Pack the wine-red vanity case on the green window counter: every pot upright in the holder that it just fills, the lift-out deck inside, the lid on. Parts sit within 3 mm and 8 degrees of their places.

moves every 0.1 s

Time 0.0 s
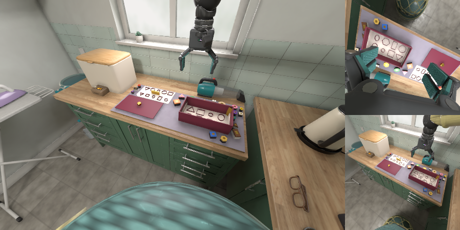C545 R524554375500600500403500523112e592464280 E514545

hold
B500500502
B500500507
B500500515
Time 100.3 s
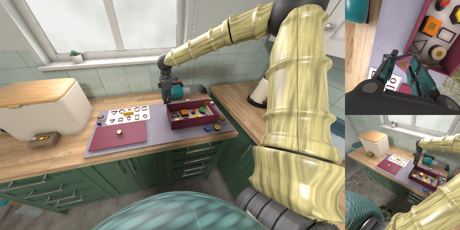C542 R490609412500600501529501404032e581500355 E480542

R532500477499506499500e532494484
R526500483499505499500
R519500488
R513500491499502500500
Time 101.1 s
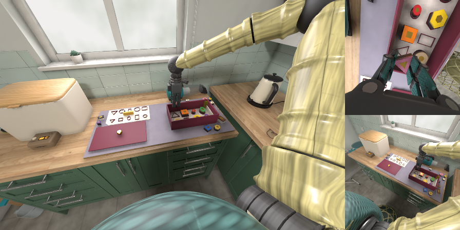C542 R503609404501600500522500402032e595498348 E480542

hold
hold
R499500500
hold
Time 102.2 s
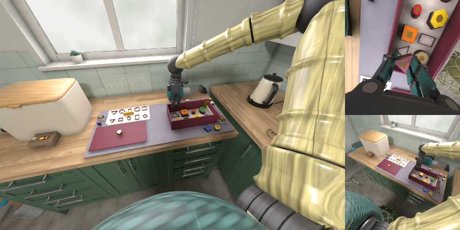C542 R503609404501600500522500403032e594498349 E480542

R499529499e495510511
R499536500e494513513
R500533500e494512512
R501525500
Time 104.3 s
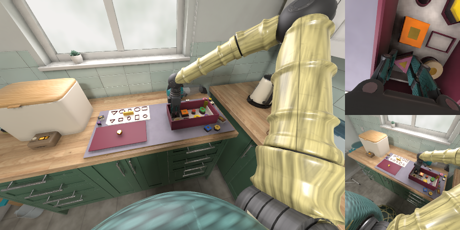C542 R503631404500600500521500402037e589505356 E480542

R500492500
R500484500
R499472500e508491490
R500463499e511489487
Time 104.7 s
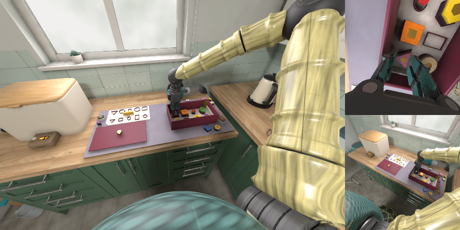C542 R502622404500600500521500402037e591502353 E480542

R503462499500502500500e512488485
R508467498500504500500e513488485
R519477496500507500500e520491483
R532485494500510500513e528495480
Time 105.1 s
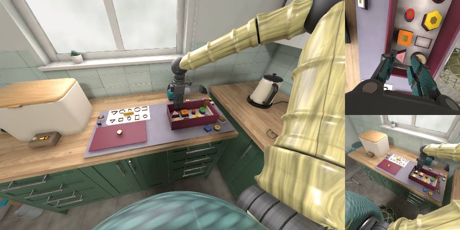C542 R507610403500600501515501401037e598498346 E480542

R545493492499513500500e535499477
R552497490499516499500e540501474
R554500490500517499500
R554500489500518499500
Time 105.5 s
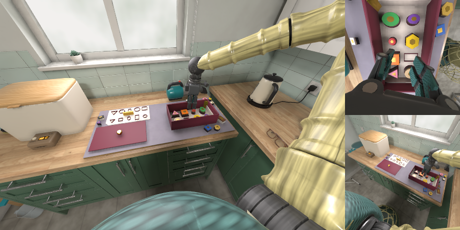C542 R531608399500600501489501401050e615498335 E480542

R554500489500518499500e538504469
R554500490500519499500e538507468
R556500490499519499500e537508466
R552500490499518499500e532507468
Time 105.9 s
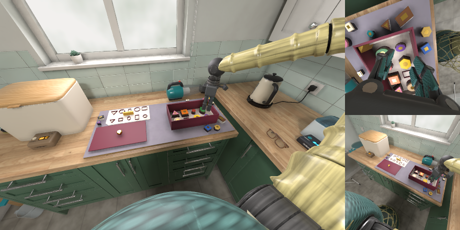C542 R555608395499600500462500408050e633501320 E480542

R537500492500512499500
R519500496500506499500
R511500498499504498500e516517496
R510500498499504498500e532545499
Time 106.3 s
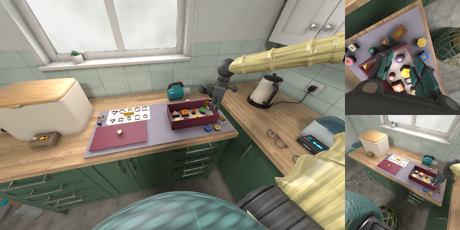C542 R565608393500600500452500412050e643506313 E480542

R512501498500503499500e540564500
R512501498500503500500e538573501
R510500498500504500500e532573501
R510500498500504499500e521555499
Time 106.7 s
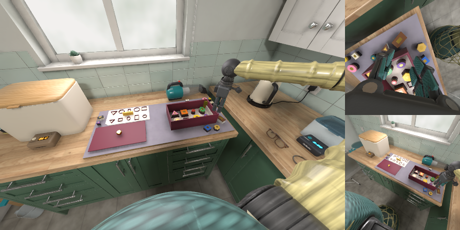C542 R568608392500600500448500414050e658536313 E480542

R510499498500504499500e513534496
R512499497500504499500e513540495
R517502495500505499500e517561493
R522505495500506500500e515570491
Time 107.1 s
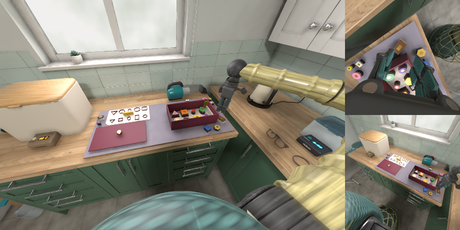C542 R577609391500600501442501419050e665556311 E480542

R522508497500506500500e510560492
R517511498499505500500
R509510498499504499500
R502507498
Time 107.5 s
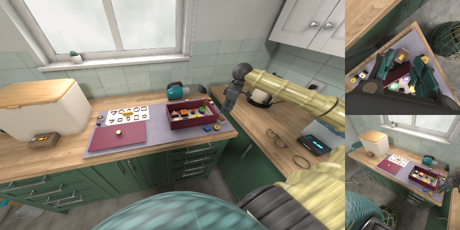C542 R582613389500600500436500423050e666576307 E480542

R498504497
hold
hold
R496499500
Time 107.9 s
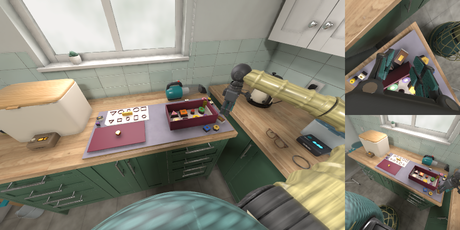C542 R581614389500600500436500423050e665575307 E480542

hold
hold
hold
hold
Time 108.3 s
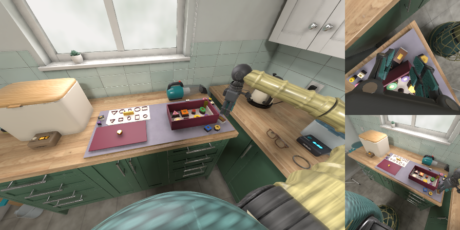C542 R582613390501600500436501423050e668576308 E480542

hold
hold
hold
hold
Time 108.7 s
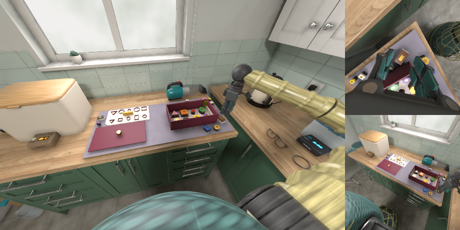C542 R582614390500600500436500423050e667577307 E480542

hold
hold
R498499499
R498499499
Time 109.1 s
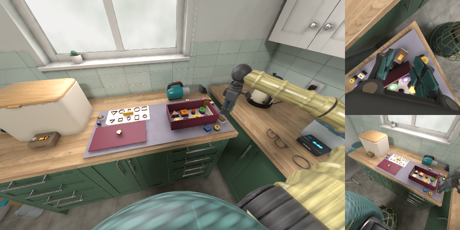C542 R582613390501600500436500423050e668576308 E480542

R498500499
hold
hold
hold
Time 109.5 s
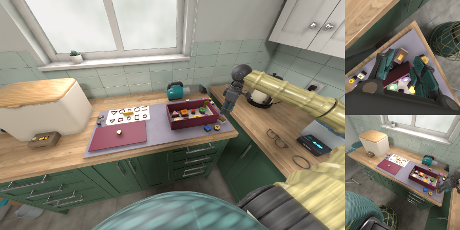C542 R582614390500600500436500423050e668576307 E480542

R500506500
R501514500
R501524500
R501529500e503505496
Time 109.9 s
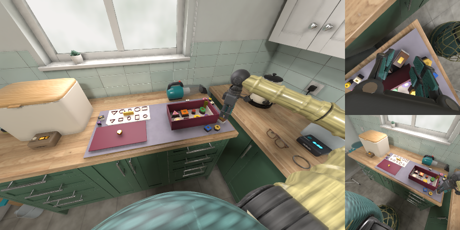C542 R583621390500600500436500423050e668580307 E480542

R501528499e503498496
R500526499e502499496
R499524498e502501497
R498516499
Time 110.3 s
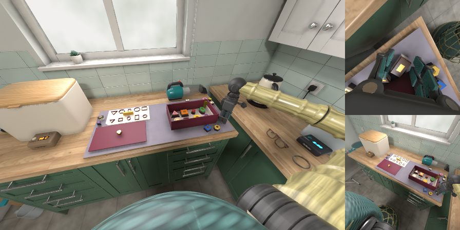C542 R583631390500600500436500423050e669580305 E480542

R498507500
R500503500
R500502499
R500501499
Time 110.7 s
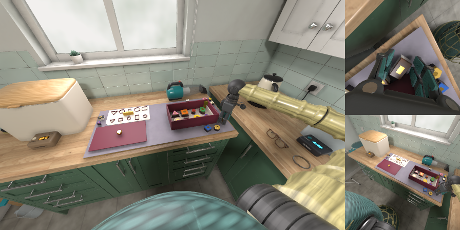C542 R583632390500600500436500423050e669580305 E480542

hold
R499499500500500500471
hold
hold
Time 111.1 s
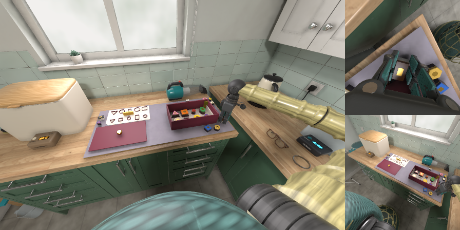C542 R583632390500600500436500423029e669580305 E480542

hold
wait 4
R501500500
hold
hold
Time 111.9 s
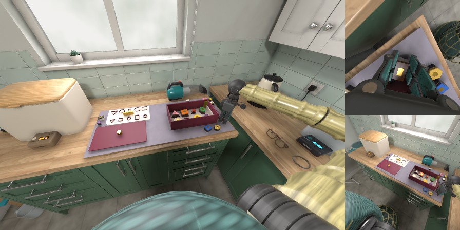C542 R584632390500600500436500423029e669580305 E480542

hold
R500493500
R500485500
R499474499
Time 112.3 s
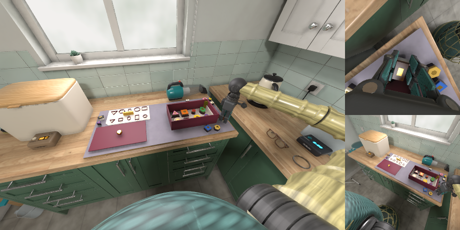C542 R584630390500600500436500423029e669580305 E480542

R499465499
R499458500
R497456500500501500500
R491464499500504499500
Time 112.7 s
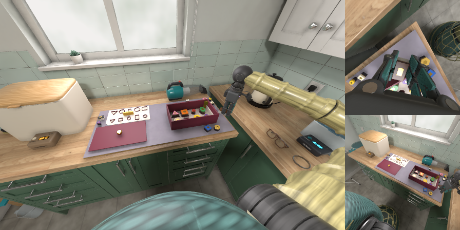C542 R584613390500600500436500423029e668576307 E480542

R482475499500507499500
R469485498500510500500
R457491497500513500500
R450495496500515500500
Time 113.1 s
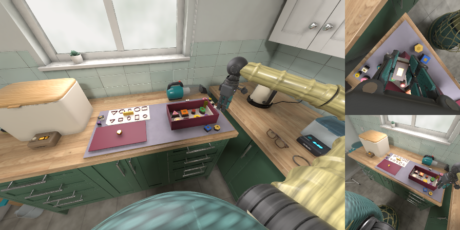C542 R571605389501600500425501434029e664561314 E480542

R446498496500516501500
R445499496500518501500
R446500496500518501500
R445500496500517502500e465460529
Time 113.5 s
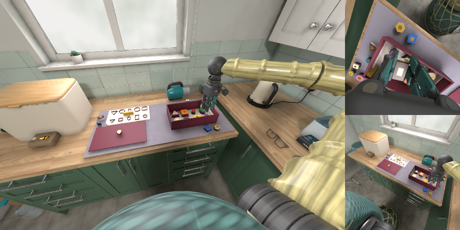C542 R548605388502600500411502455029e651539327 E480542

R446499496501516502500e463465528
R454501496501513501500e466472524
R463504497500510501500
R475507498500507501500
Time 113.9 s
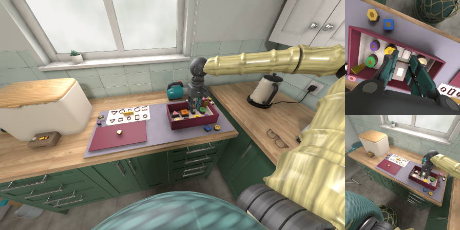C542 R530605386502600500404502472029e636526338 E480542

R486508499500504501500
R493508499500503501500
R497506499
R499503500
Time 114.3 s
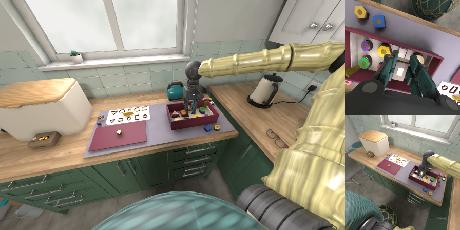C542 R524609386501600500402501478029e632524340 E480542

hold
hold
R500500499
hold
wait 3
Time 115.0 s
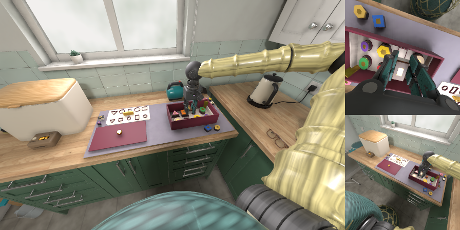C542 R524609386501600500402501478029e632524340 E480542

R500499501500492500500
R499499502500484500500e501505502
R499500502500481500500
R499500502501482500500
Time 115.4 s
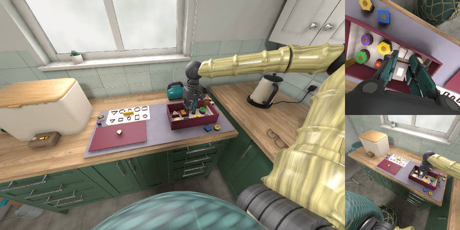C542 R524609386501600500408501460029e632525341 E480542

R498499501501482500500
R498499501500481500500
R499500501500481500500e501506502
R499500501500481500500
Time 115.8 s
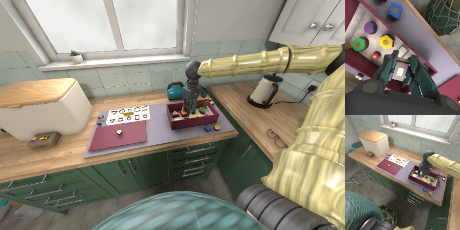C542 R524609387501600501423501436029e633527342 E480542

R499500501500482500500
R499499502500482500500
R499499501500482500500
R499499501500481500500e501505502
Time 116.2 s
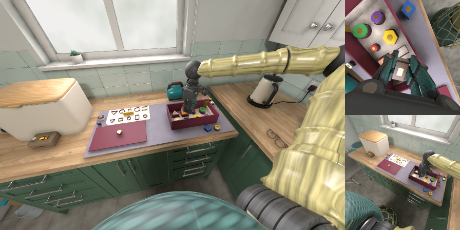C542 R524609388500600500441501419029e633528342 E480542

R500500501500481500500
R500500502500482500500
R499499501500482500500
R498499501501482500500
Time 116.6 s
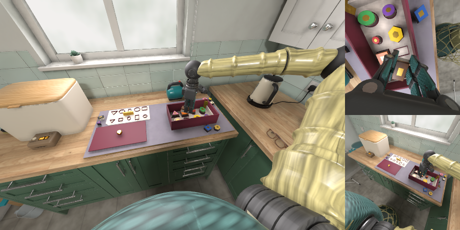C542 R524609389500600500469500405029e633529343 E480542

R499500501501482500500e501504501
R500500501500481500500
R500500501500481500500
R499499501500482500500
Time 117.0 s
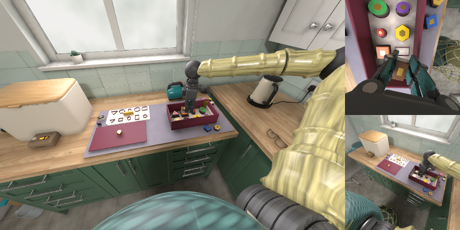C542 R523609389500600501498501400029e633530343 E480542

R499499501500482500500e500505502
R499500501500482500500
R500500501500482500500
R499499501500481500500
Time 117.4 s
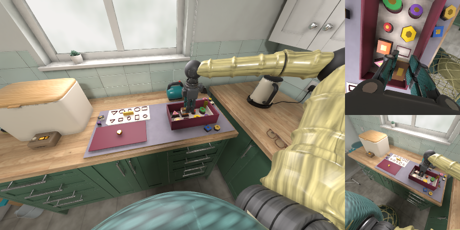C542 R523609390500600501525501403029e633532344 E480542

R499499500500481500500
R499500500500482500500e500505502
R499500501500482500500
R499500502500482500500
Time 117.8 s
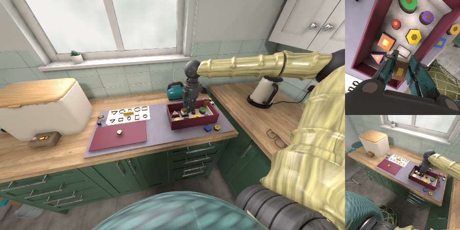C542 R523609390500600500551500414029e633533344 E480542

R499499501500481500500
R499499501500481500500
R499499501500482500500e499504502
R499500501500482500500
